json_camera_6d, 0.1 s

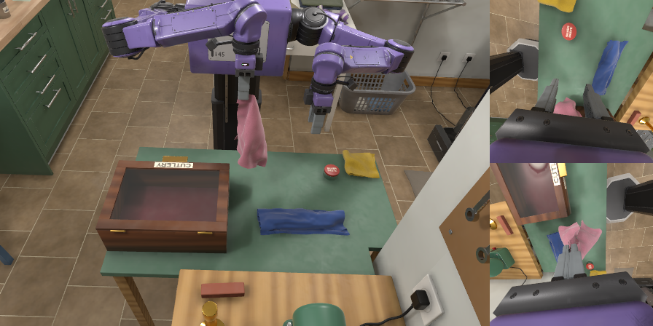R -4 -190 951, -5 77 64, -1 -64 77, 3. L 213 -119 1051, -4 73 68, 0 68 -74, 49. Base. Camera 931, 4 -68 -73
{"right": {"position": [-0.004, -0.190, 0.951], "rotation": [-0.999, -0.029, -0.035, -0.009, -0.636, 0.772], "gripper": 0.003}, "left": {"position": [0.213, -0.119, 1.051], "rotation": [0.999, 0.029, 0.030, 0.002, 0.678, -0.735], "gripper": 0.049}, "base": [0.000, 0.000, 0.000]}

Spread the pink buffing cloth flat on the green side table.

{"right": {"position": [0.036, -0.178, 0.941], "rotation": [-0.999, -0.025, -0.032, -0.009, -0.632, 0.775], "gripper": 0.004}, "left": {"position": [0.246, -0.107, 1.054], "rotation": [0.999, 0.026, 0.028, 0.003, 0.678, -0.735], "gripper": 0.049}, "base": [0.000, 0.000, 0.000]}
